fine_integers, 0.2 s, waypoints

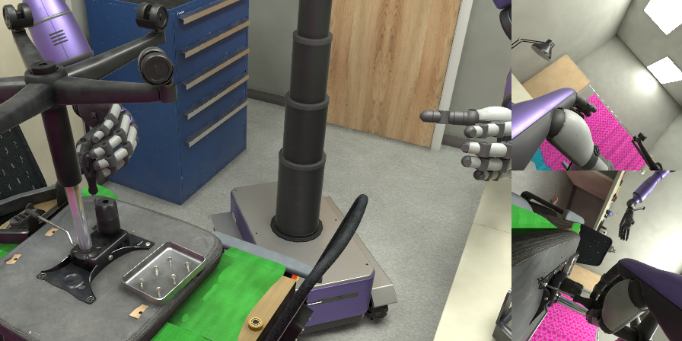R 430 -725 904, 87 -46 -18, 48 87 11, 26, tips 26 55 217, 37 106 219, 7 109 219, -21 105 213, -48 107 191. L 753 13 1081, -18 -98 10, -96 15 -24, 168, tips 26 18 216, 37 -182 218, 7 -183 219, -22 -184 213, -49 -181 180. Camera 1647 -705 1605, -81 26 -52, 29 96 2
43021,-72526,90406,5119,16810,-2729,2646,2588,5506,21740,3688,10594,21918,705,10949,21945,-2095,10509,21262,-4830,10658,19088,75346,1277,108075,8737,-13578,13011,16800,2627,1847,21621,3685,-18234,21832,697,-18292,21925,-2193,-18398,21274,-4911,-18075,18002

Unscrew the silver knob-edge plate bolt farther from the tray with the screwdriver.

42997,-72682,90599,5174,16871,-2782,1157,2859,8294,20852,3598,8698,21242,650,10422,21796,-2029,10073,21131,-4845,10734,19092,75402,1214,108048,8739,-13584,13011,16800,2627,1847,21621,3685,-18233,21832,697,-18292,21925,-2193,-18398,21274,-4911,-18074,18002
